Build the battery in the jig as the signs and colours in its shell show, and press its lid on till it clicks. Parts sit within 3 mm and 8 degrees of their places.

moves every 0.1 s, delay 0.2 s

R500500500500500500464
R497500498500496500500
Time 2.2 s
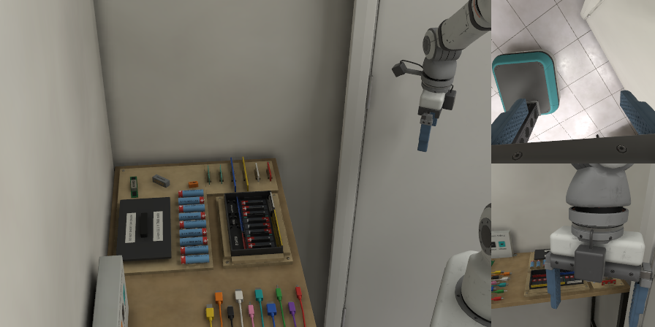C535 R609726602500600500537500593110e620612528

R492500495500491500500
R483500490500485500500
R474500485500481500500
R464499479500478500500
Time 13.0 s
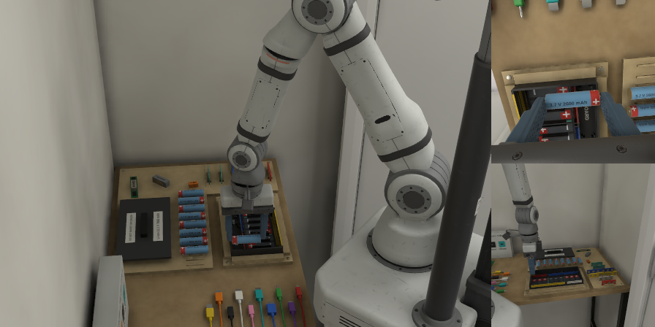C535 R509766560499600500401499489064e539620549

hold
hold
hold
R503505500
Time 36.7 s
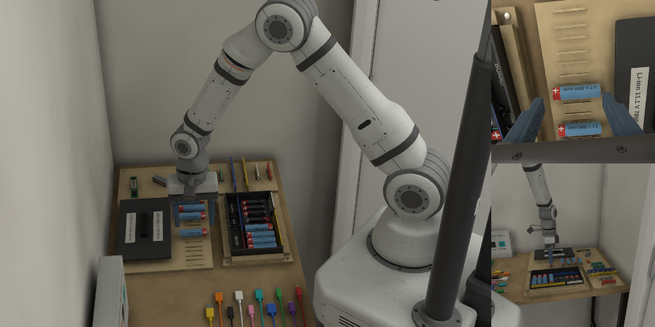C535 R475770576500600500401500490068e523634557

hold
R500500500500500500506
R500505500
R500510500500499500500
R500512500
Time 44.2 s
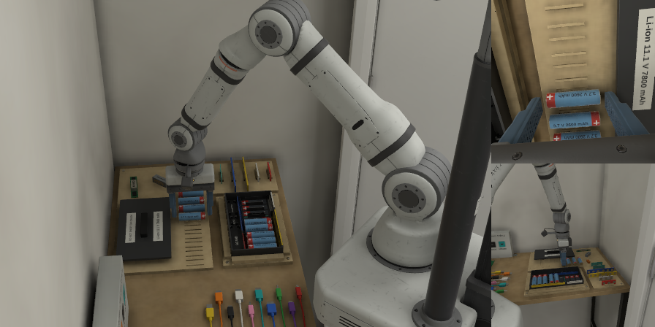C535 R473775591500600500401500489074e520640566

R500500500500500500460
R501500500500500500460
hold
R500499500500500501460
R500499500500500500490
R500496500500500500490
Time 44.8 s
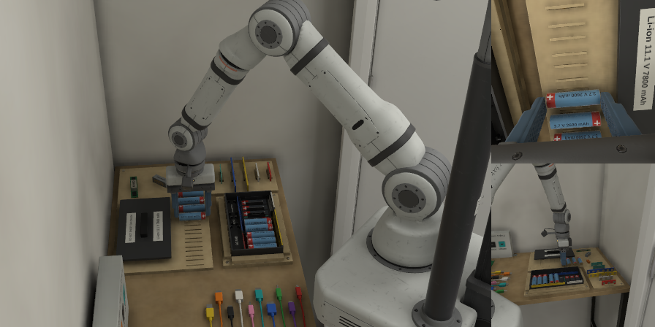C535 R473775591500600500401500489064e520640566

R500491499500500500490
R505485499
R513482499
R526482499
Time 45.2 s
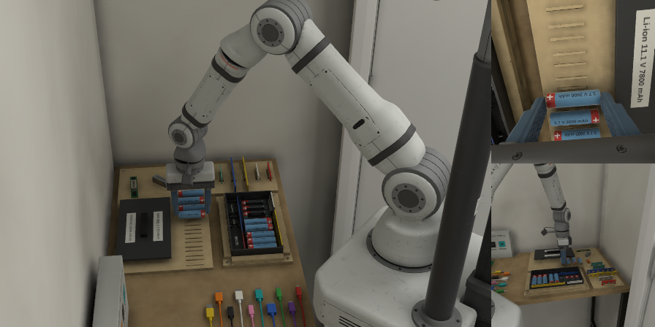C535 R473772591500600500401500489064e522638565

R540485498
R551489497
R557494497
R554499497
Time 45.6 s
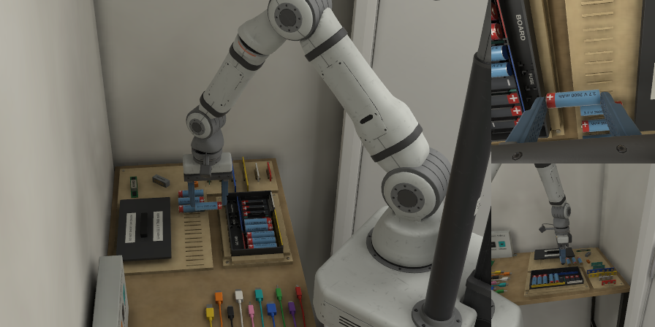C535 R489766591499600500401499489064e533629564

R545503497
R532505498
R519507499
R509506500
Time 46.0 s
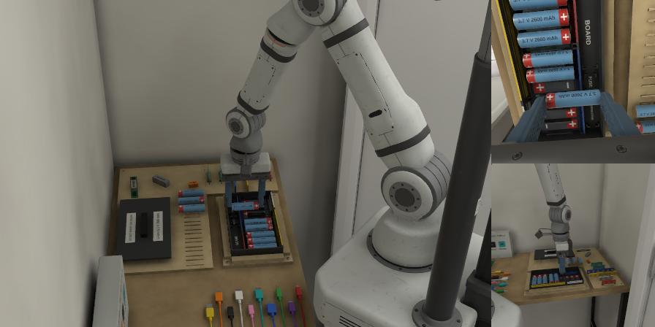C535 R508766590500600500401500489064e541624565

R503503500
hold
hold
R502506501
R504511501
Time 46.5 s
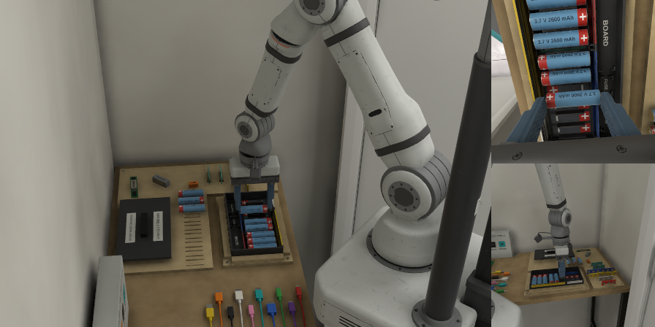C535 R510768589500600500401500489064e541624566

R506511501
R506508501
R505507500
R503506500
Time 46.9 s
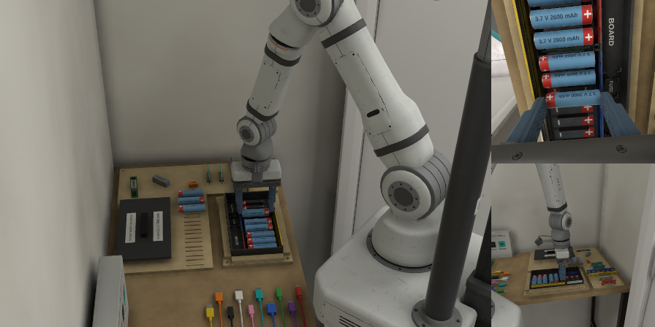C535 R512771590500600500401500489064e539626569

R501507499
R499508499
hold
hold
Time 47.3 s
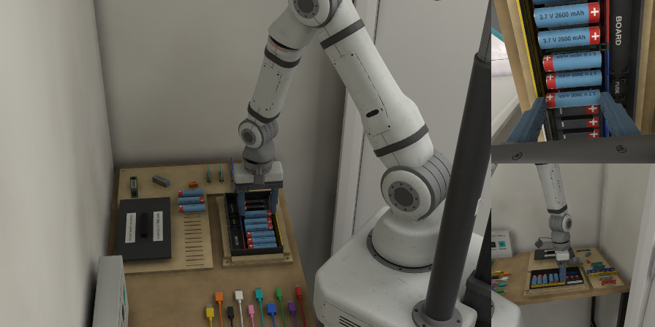C535 R512772590501600501401501489064e538627569

R498503499
R498498499
R495495499
R494493499
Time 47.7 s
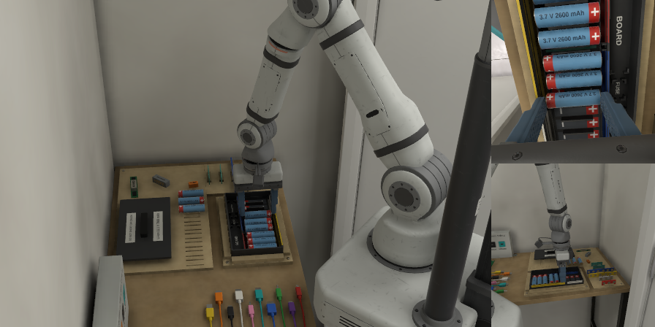C535 R512772590502600500401502489064e539627569

hold
R500500500
R503504500
R505506501
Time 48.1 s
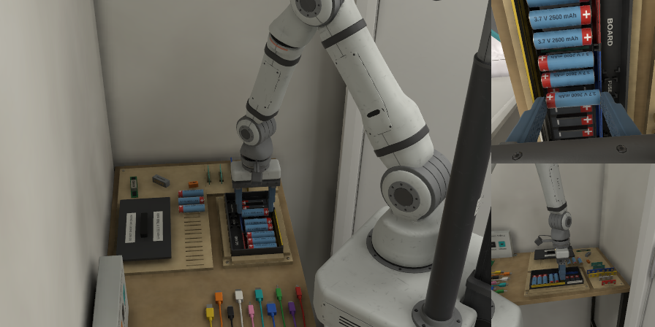C535 R511770590500600500401500489064e540626568

R505506501
R503506500
R501505499
R500505500
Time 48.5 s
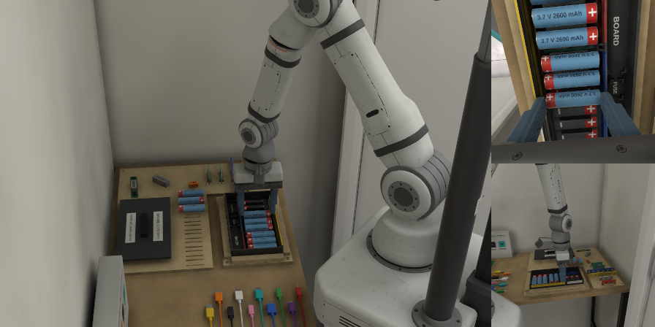C535 R512773590500600500401500489064e539627569

R500503500
hold
hold
R500502500500500500510
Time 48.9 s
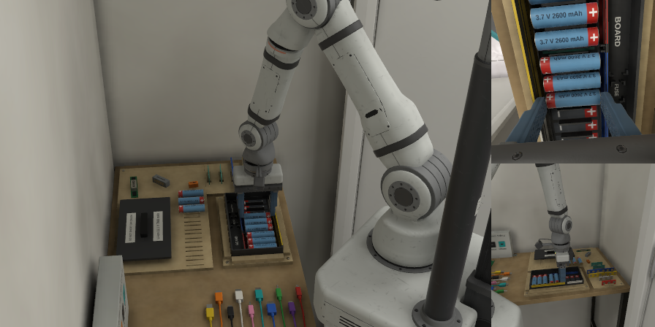C535 R512774590500600500401500489064e538628570

R500502500500500500504
hold
R499501500
R502500500
R500498500
R500495500
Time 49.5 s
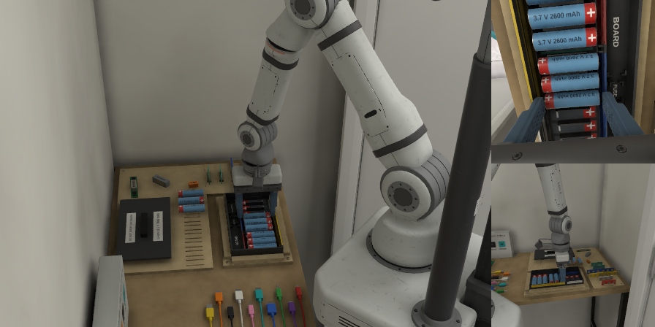C535 R512774590500600500401500489067e538628570

R501491500
R497489501
R490489502
R479490505
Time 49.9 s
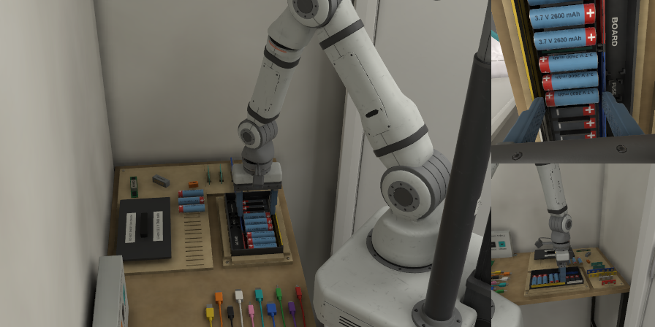C535 R512772590500600500401500489068e540626568

R469493507
R461496510
R454498511
R451499511
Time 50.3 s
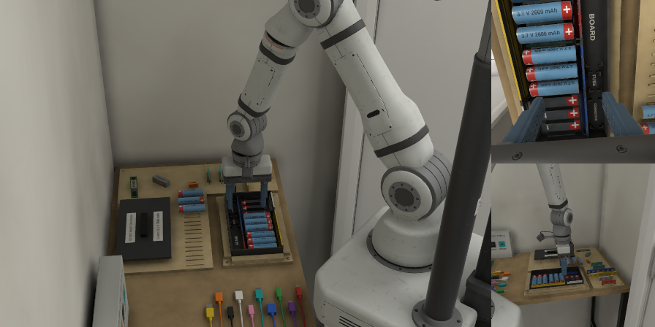C535 R502768592500600500401500489068e536627567

R451501511
R457503510
R465504508
R475505506
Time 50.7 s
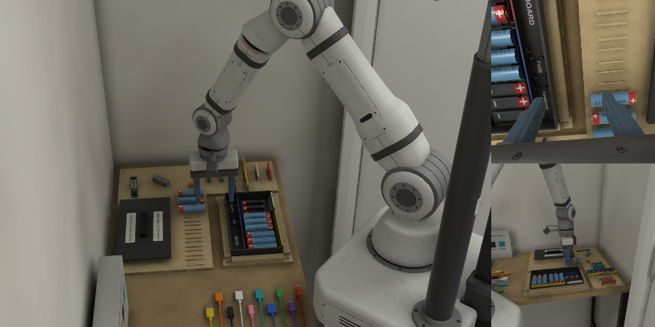C535 R481768597500600500401500489068e527635568

R485505504
R493504502
R498502500
hold
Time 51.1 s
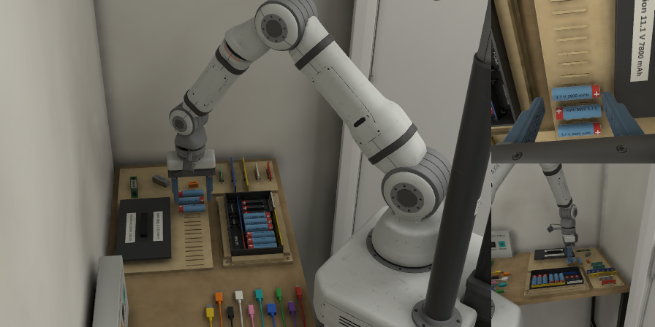C535 R472770599500600500401500489068e523639569

hold
R500500500500501500500
hold
hold
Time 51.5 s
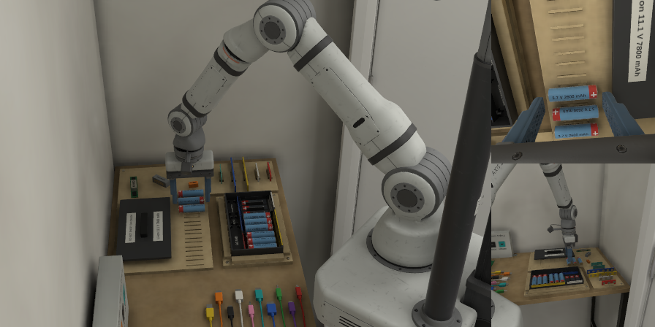C535 R472771599500600500401500490068e523639569

R501505500500500500506
R500510500
R500512500
R500509500
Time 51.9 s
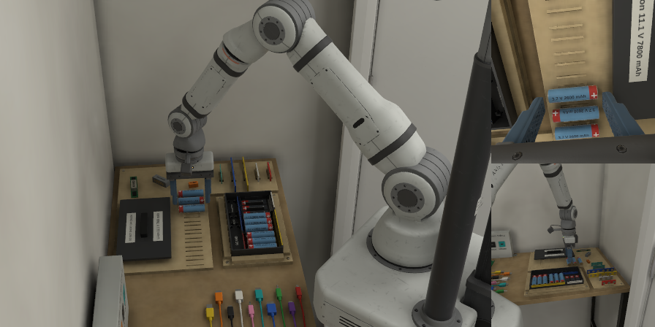C535 R472773599500600500400500490074e522641570

R500505500
R500501500
hold
hold
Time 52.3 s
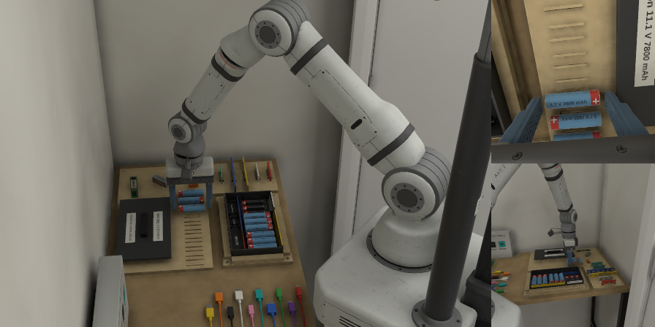C535 R472775599500600500400500490074e521642570

hold
R500500500500500500460
R500500500500500500460
R500500500500500500460
R500500500500500500460
R500499500500500500490
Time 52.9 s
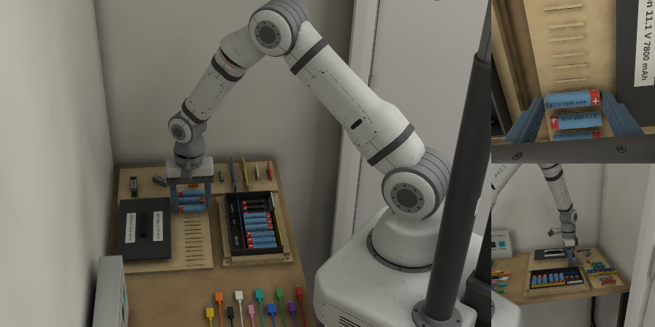C535 R472775599500600500400500490065e521642570

R500493500500500500490
R502487500500500500490
R509482499
R519482498
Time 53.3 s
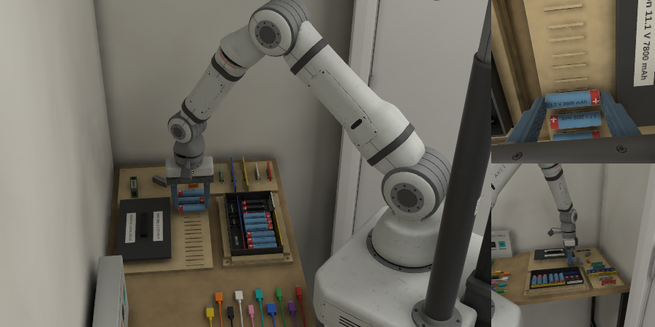C535 R472774599500600500400500490064e522641570

R533484497
R546487496500499500500
R555491495
R558496495
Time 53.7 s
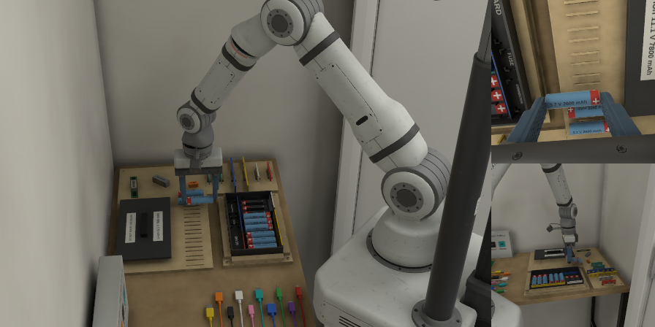C535 R482767598500600500400500490064e531632568

R551501496
R539504497
R524506498
R514507499
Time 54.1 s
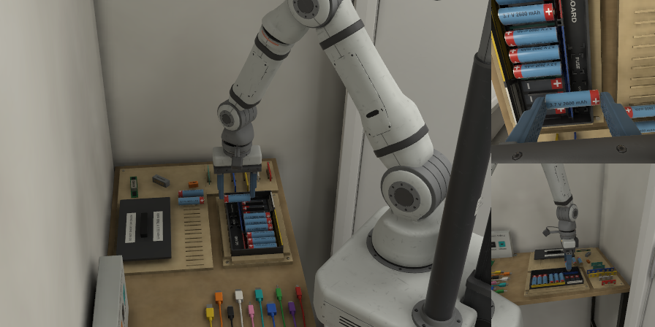C535 R504766596499600500401499489064e541625569

R506505500
hold
hold
hold
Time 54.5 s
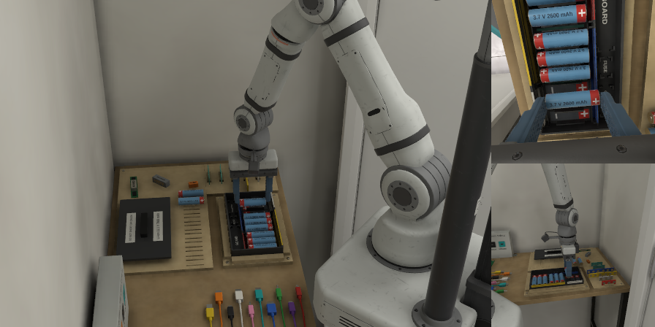C535 R509768596500600500401500489064e541626570

R502505500
R504511500
R506512500
R506508501
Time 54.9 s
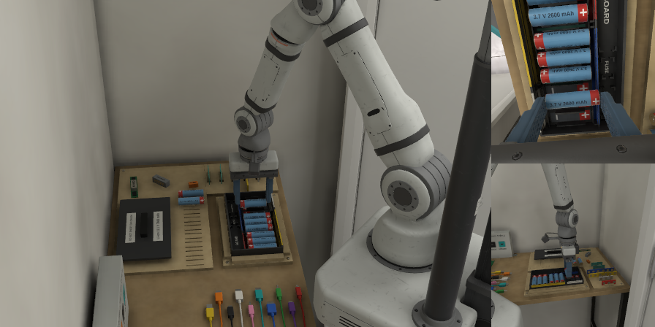C535 R510770596500600500401500489064e540627571

R505506500
R503506500
R502505500
R501504500
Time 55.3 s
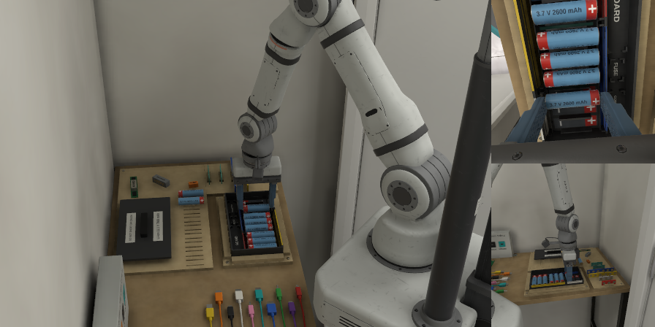C535 R511773596500600500401500489064e539628573

R500503500
hold
hold
R500502500500500500510
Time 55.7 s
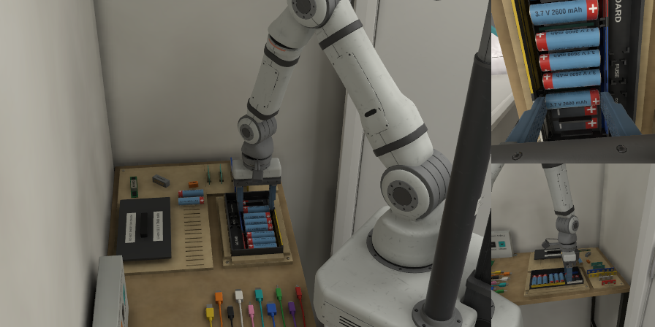C535 R511774596500600500401500489064e539629573

R500502500500500500504
hold
R499501500
R500500500
R500499500
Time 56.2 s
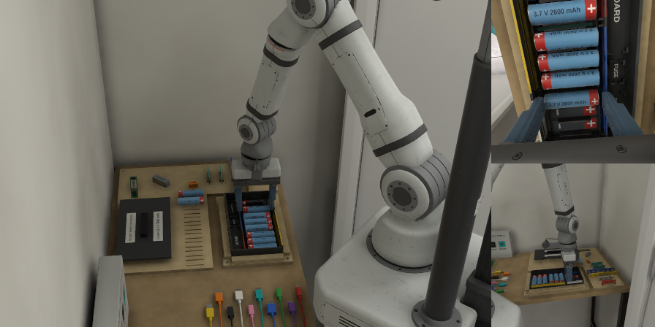C535 R511774596500600500401500489068e538629573

R501495500
R501491500
R497487501
R490488503
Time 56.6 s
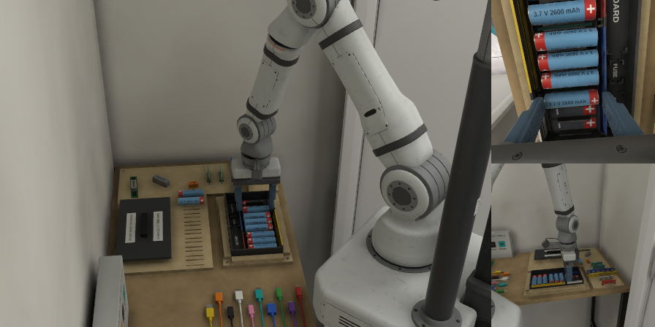C535 R511772596500600500401500489067e539628572

R479490506
R468493508
R460495510
R454498512
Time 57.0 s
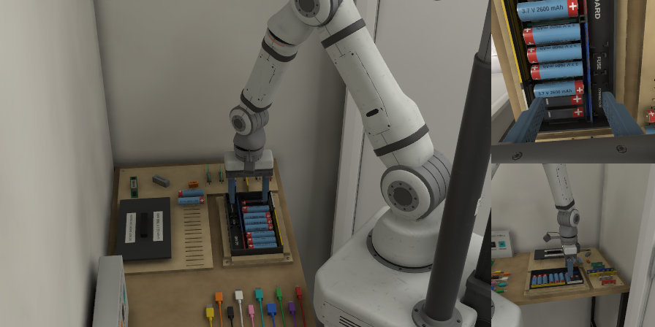C535 R503768598500600500401500489068e538628570

R451500513
R452501513
R457503511
R465504509
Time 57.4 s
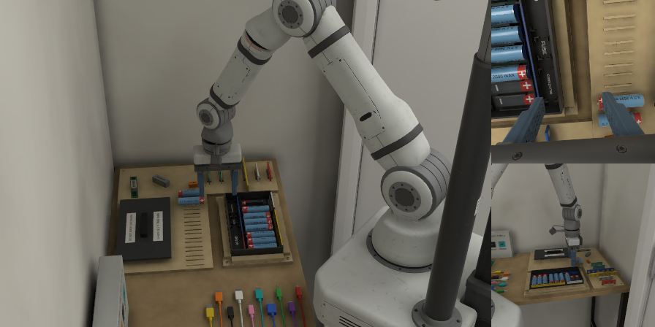C535 R483768603500600500401500489068e529635571

R475505507
R485505504
R493504502
hold
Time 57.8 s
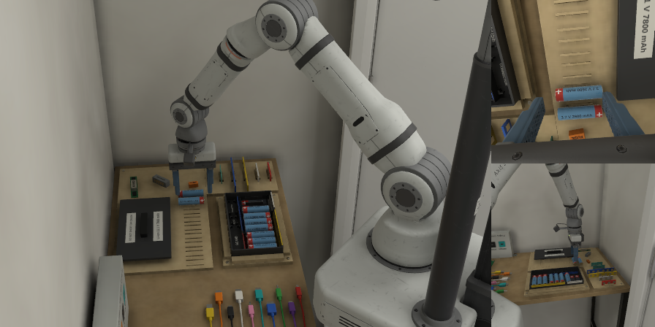C535 R472770606500600500401500489068e523641573

hold
R500500500
hold
R500503500500500500506
R501508500
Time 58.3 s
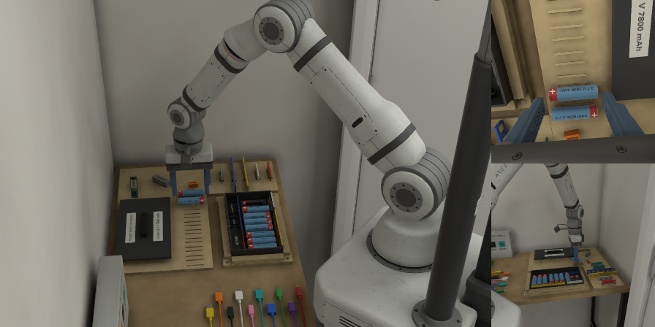C535 R471771607500600500401500489068e523642573

R501511500
R500511500
R500507500
hold
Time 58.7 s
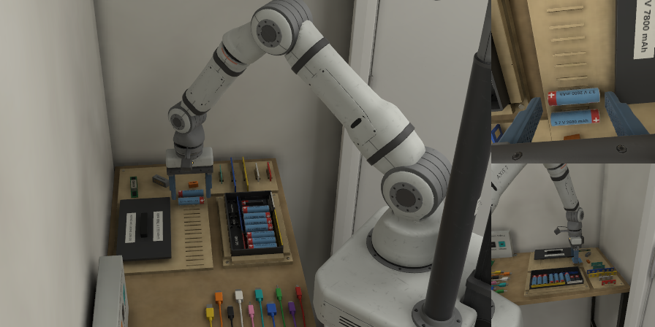C535 R471775607500600500401500489074e521644574

R500500500
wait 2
R500500500500500500460
R500499500500500500460
R500499500500500500460
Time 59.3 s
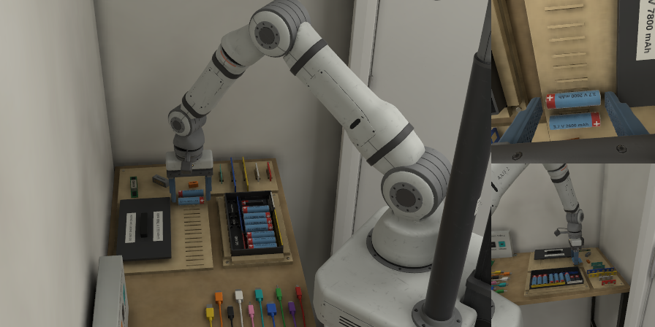C535 R471775607500600500401500489074e521645574

R500500500500500500460
R500500500500500500490
R500500500500500500490
R500496500500500500490
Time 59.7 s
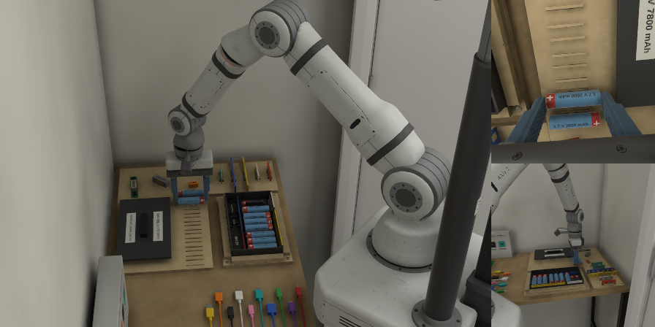C535 R471775607500600500401500489064e521645574

R500490500
R502486500500508500500
R504487499500521500500
R509489498500535500500
R515489497500546500500
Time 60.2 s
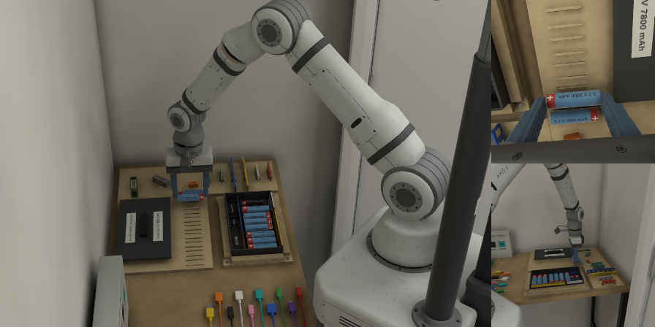C535 R471771607500600500400500497064e523642573

R521490497500553500500
R525492496500555500500
R527494496500554499500
R527495496499554499500
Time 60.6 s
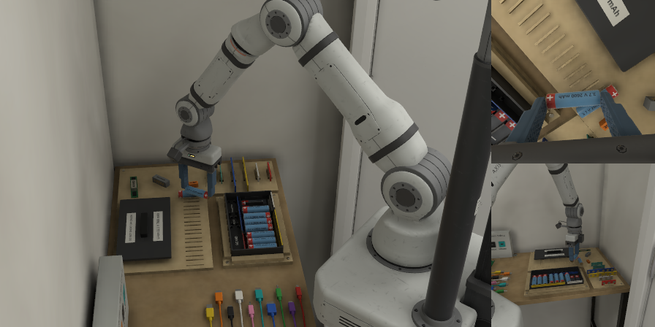C535 R478767606499600500421499561064e528636572

R527496496500555500500
R527497496500555500500
R527498495500555500500
R527499496499555500500
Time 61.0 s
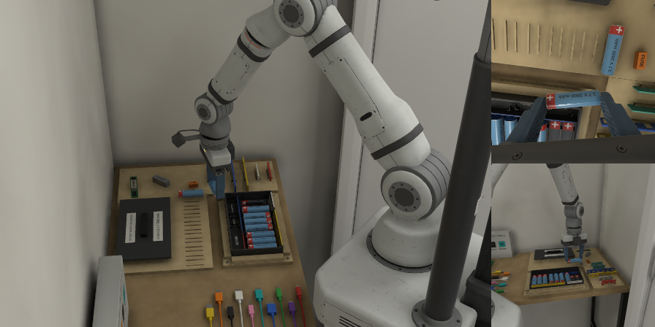C535 R489765604500600501487499599064e534630571

R527501496500554500500
R527502496500554499500
R524503496500553499500
R518504497500550500500
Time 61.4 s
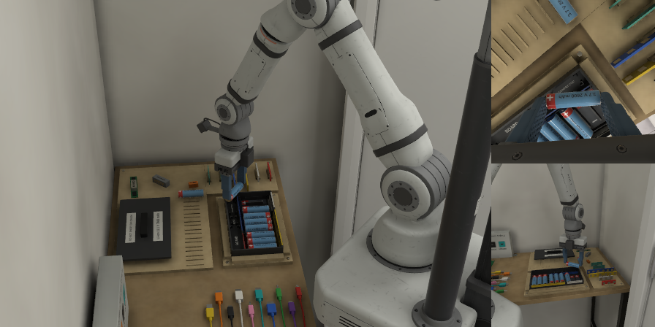C535 R501765602500600501562500579064e540627571

R512505498500543500500
R507505499500532500500
R503503500500520500500
R501501500
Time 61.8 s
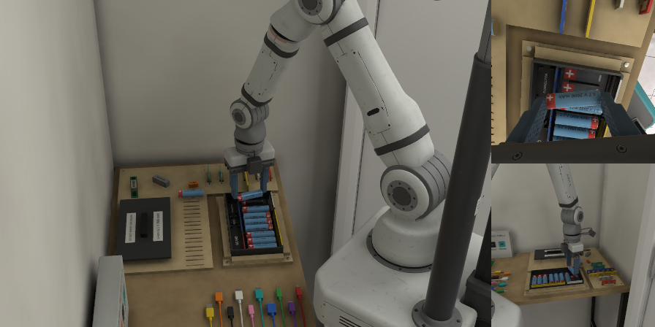C535 R508767601500600500597500523064e541627572

R500500499500502500500
R500500499
hold
R502503500
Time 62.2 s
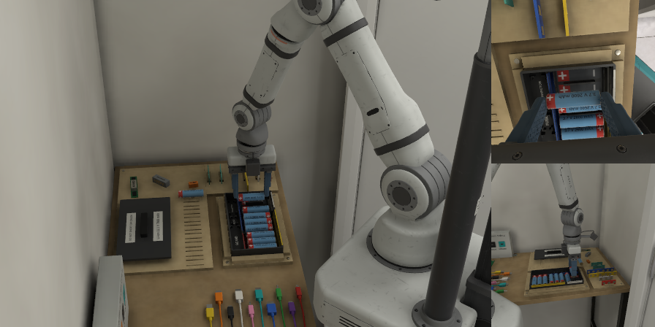C535 R508768601500600500599500511064e541627572

R504509500
R506511500500501500500
R506510501
R505507501
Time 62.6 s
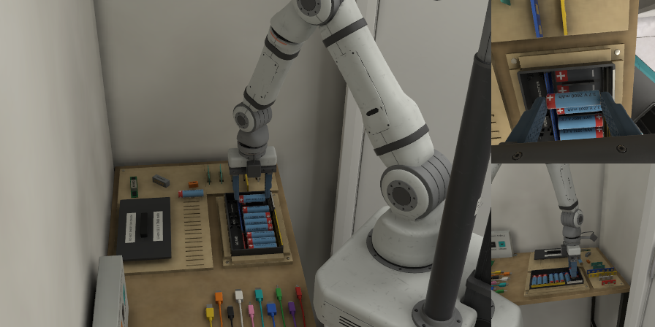C535 R509770601500600500599500511064e540628574

R504506501
R502505500
R501505499
R500503499
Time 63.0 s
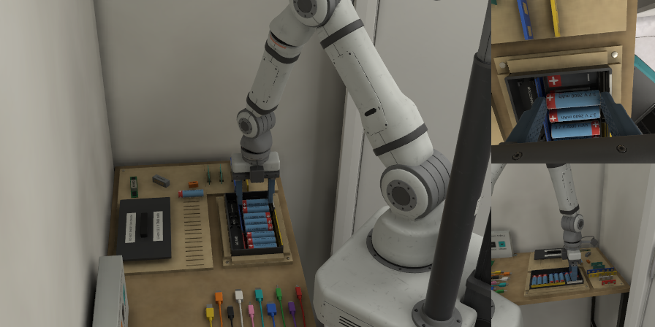C535 R511773601500600500599500510064e539630575

hold
hold
R500502499500500500510
R500502499500500500504
hold
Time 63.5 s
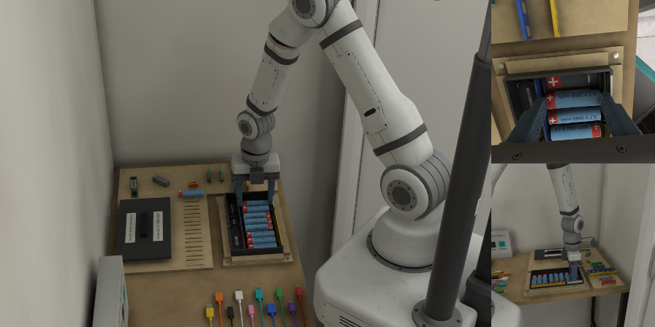C535 R511774601500600501599500510064e539630575

R502501500
R500500500
R500499500
R501495500
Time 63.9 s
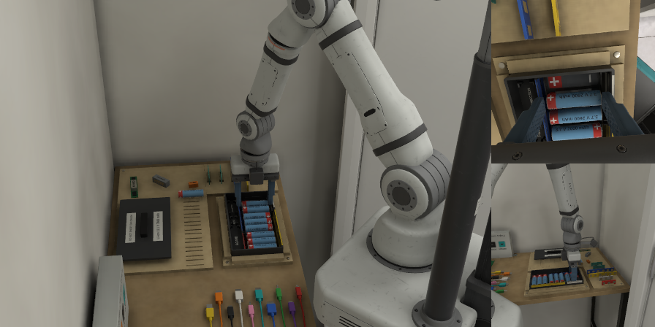C535 R510774601500600501599500510068e539630575

R501491500
R497488501
R490488503
R479490507
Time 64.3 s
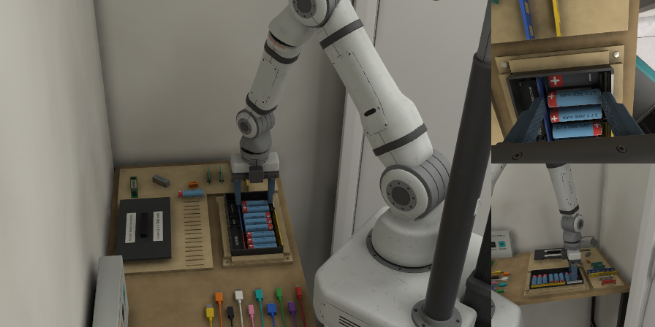C535 R510772601500600501599500510068e540628574

R468493510
R459496513
R454497516
R452499516
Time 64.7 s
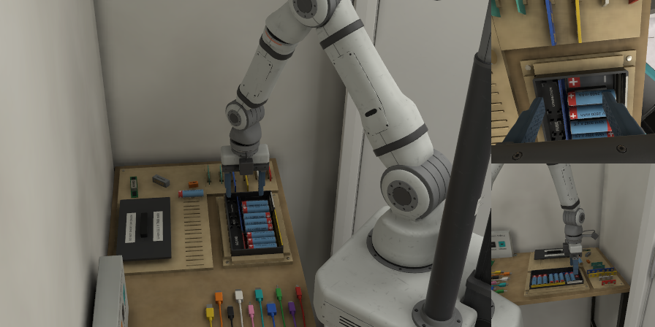C535 R500768604500600501599500510068e536630573

R451501516
R456503514
R464505512
R475505509
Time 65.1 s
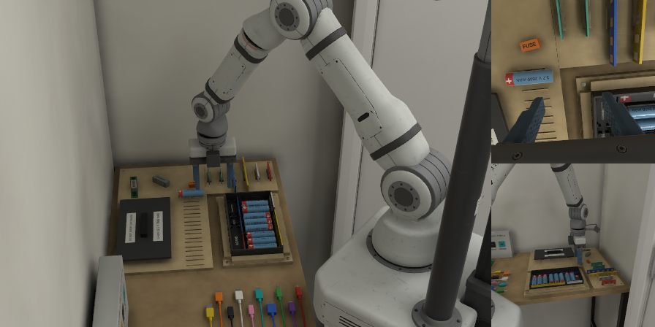C535 R480768611500600500599499510068e527639575

R485506505
R493504502
hold
hold
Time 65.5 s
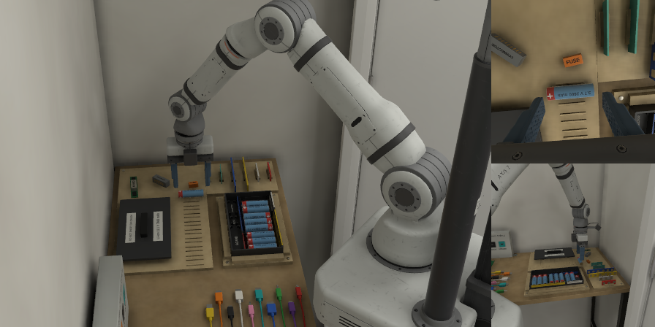C535 R470771614500600500599500510068e523644577

hold
hold
R500506500500500500506
R500511500
R500512500
